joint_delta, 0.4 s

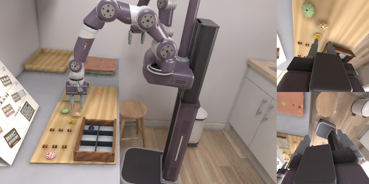R joints 47 3 17 131 0 29 8, 237 -378 1075, 0 0 -100, -83 -56 0, 94. L joints 15 41 29 89 -1 21 -86, 441 292 901, 0 0 -100, -95 -32 0, 33. Torso joints 801. Base. Camera 118 1144 1488, 3 -88 -47, -99 -10 12

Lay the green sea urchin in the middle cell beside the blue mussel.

R501500500500501500498500 L408620425342509612676500 B500500500
